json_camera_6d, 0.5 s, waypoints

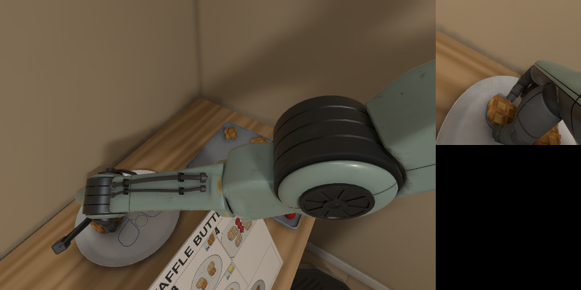R -302 195 581, -5 70 71, -73 -51 45, 32, tips 20 21 149, 20 90 150, 8 53 78, -13 51 69. Base. Camera 593, 2 -67 -74
{"arm": {"position": [-0.302, 0.195, 0.581], "rotation": [-0.682, 0.497, -0.536, -0.729, -0.512, 0.454], "gripper": 0.032, "thumb": [0.020, 0.021, 0.149], "index": [0.020, 0.090, 0.150], "middle": [0.008, 0.053, 0.078], "ring": [-0.013, 0.051, 0.069]}, "base": [0.000, 0.000, 0.000]}

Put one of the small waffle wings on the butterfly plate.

{"arm": {"position": [-0.302, 0.195, 0.581], "rotation": [-0.683, 0.497, -0.536, -0.729, -0.512, 0.454], "gripper": 0.041, "thumb": [0.020, 0.015, 0.149], "index": [0.020, 0.097, 0.150], "middle": [0.008, 0.052, 0.087], "ring": [-0.013, 0.049, 0.077]}, "base": [0.000, 0.000, 0.000]}
